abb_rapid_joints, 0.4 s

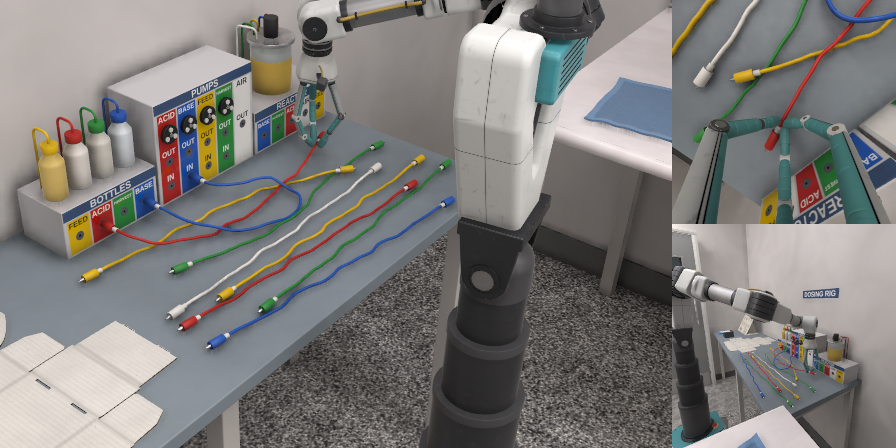R joints 59 63 -77 88 76 -74 19, 551 -485 822, 0 0 -100, 100 9 0, 3, tips 0 -12 199, 3 3 200, -6 5 198. Torso joints 428. Base. Camera -275 1092 1795, 37 -75 -55, -89 -46 3
MoveAbsJ [59.4,63.3,-77.2,87.5,76.3,-74.2,19.4], vmax, fine, tool0;
g_MoveTo 3.2;
Set_thumb [0.0,-12.2,199.4];
Set_index [3.4,2.6,200.0];
Set_middle [-5.6,4.8,198.2];
Set_torso [428.1];
Set_base [0.0,0.0,0.0];

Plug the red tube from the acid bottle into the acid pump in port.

MoveAbsJ [63.0,63.2,-79.6,92.3,76.3,-75.7,16.3], vmax, fine, tool0;
g_MoveTo 0.0;
Set_thumb [0.0,-5.7,197.2];
Set_index [-4.6,-2.7,196.2];
Set_middle [-1.9,0.9,196.5];
Set_torso [427.0];
Set_base [0.0,0.1,0.0];
